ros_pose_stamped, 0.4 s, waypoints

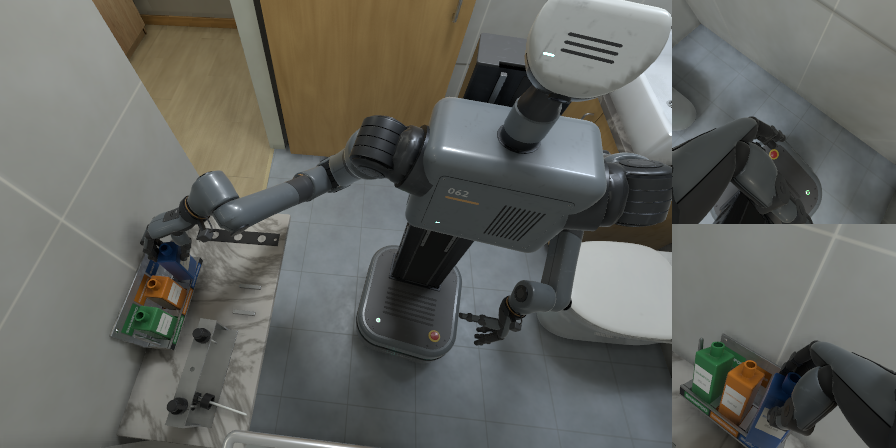R 314 -648 981, 34 -13 -93, 28 -93 24, 39, tips 17 19 124, 26 75 125, 6 75 124, -15 76 121. L 195 138 662, 11 -76 -64, -26 -64 72, 96, tips 17 13 122, 29 -106 123, 6 -107 125, -18 -107 121. Base. Camera 510 -174 1700, -46 -15 -87, -28 96 -2
right_pose: {position: {x: 0.3137, y: -0.6481, z: 0.9809}, orientation: {x: 0.969, y: 0.163, z: 0.160, w: 0.095}}
right_gripper: {position: 0.0392}
right_thumb: {thumb_x: 0.0168, thumb_y: 0.0193, thumb_z: 0.1239}
right_index: {index_x: 0.0261, index_y: 0.0746, index_z: 0.1247}
right_middle: {middle_x: 0.0056, middle_y: 0.0754, middle_z: 0.1244}
right_ring: {ring_x: -0.0152, ring_y: 0.0760, ring_z: 0.1207}
left_pose: {position: {x: 0.1951, y: 0.1384, z: 0.6624}, orientation: {x: 0.899, y: -0.096, z: 0.104, w: 0.414}}
left_gripper: {position: 0.0960}
left_thumb: {thumb_x: 0.0169, thumb_y: 0.0126, thumb_z: 0.1220}
left_index: {index_x: 0.0291, index_y: -0.1060, index_z: 0.1235}
left_middle: {middle_x: 0.0056, middle_y: -0.1069, middle_z: 0.1246}
left_ring: {ring_x: -0.0180, ring_y: -0.1070, ring_z: 0.1210}
base: {forward: 0.0000, left: 0.0000, turn_left: 0.000}

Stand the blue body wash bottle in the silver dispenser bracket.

right_pose: {position: {x: 0.3182, y: -0.6617, z: 0.9809}, orientation: {x: 0.980, y: 0.070, z: 0.149, w: 0.108}}
right_gripper: {position: 0.0245}
right_thumb: {thumb_x: 0.0193, thumb_y: 0.0413, thumb_z: 0.1189}
right_index: {index_x: 0.0252, index_y: 0.0630, index_z: 0.1227}
right_middle: {middle_x: 0.0056, middle_y: 0.0698, middle_z: 0.1232}
right_ring: {ring_x: -0.0152, ring_y: 0.0732, ring_z: 0.1202}
left_pose: {position: {x: 0.1949, y: 0.1386, z: 0.6624}, orientation: {x: 0.899, y: -0.096, z: 0.104, w: 0.414}}
